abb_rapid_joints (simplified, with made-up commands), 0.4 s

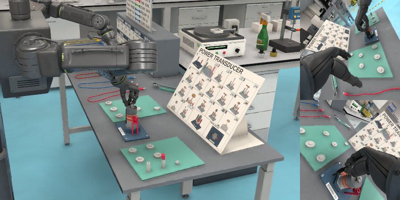R joints 94 23 -116 124 39 -67 98, 422 7 108, -1 0 -100, 94 34 -1, 4, tips 13 31 104, 21 46 105, 5 49 105, -9 36 47, -18 35 42. L joints 110 78 -119 118 105 -45 -25, 443 259 183, 0 -1 -100, -54 84 -1, 76, tips 13 5 105, 20 -83 105, 5 -84 105, -8 -34 56, -17 -33 50. Torso joints 784. Base. Camera 9 -1325 753, 32 85 -41, 94 -35 2
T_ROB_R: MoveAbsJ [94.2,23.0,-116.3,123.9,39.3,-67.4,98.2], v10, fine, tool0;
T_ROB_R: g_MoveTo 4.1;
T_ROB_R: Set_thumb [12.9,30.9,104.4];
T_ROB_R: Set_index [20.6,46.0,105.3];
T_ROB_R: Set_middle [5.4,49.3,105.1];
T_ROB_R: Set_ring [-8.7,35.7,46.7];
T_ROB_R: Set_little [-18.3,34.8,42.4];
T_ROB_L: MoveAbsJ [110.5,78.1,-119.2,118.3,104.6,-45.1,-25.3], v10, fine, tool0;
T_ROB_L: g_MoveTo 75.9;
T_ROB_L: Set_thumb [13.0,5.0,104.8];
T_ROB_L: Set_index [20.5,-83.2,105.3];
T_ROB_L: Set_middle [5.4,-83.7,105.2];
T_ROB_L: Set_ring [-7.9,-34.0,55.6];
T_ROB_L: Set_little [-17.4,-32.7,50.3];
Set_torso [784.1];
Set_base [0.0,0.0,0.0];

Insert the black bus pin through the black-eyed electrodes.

T_ROB_R: MoveAbsJ [94.2,23.0,-116.2,124.0,39.4,-67.4,98.2], v10, fine, tool0;
T_ROB_R: g_MoveTo 4.9;
T_ROB_R: Set_thumb [12.8,29.6,104.5];
T_ROB_R: Set_index [20.6,46.9,105.3];
T_ROB_R: Set_middle [5.5,50.3,105.1];
T_ROB_R: Set_ring [-8.5,35.5,46.9];
T_ROB_R: Set_little [-18.0,34.8,42.4];
T_ROB_L: g_MoveTo 75.4;
T_ROB_L: Set_thumb [13.0,5.1,104.9];
T_ROB_L: Set_index [20.4,-83.4,105.3];
T_ROB_L: Set_middle [5.4,-83.9,105.1];
T_ROB_L: Set_little [-17.2,-32.7,50.4];
